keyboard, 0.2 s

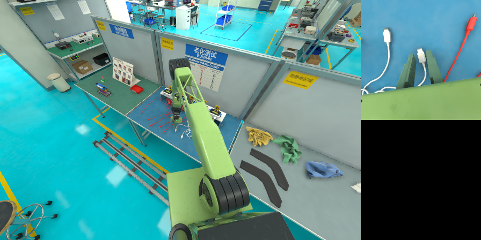R -50 1067 706, -8 86 -50, -99 0 15, 26. Base. Head -10 52. Camera 1088, 0 79 62, 100 0 0

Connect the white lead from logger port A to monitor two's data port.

> f8
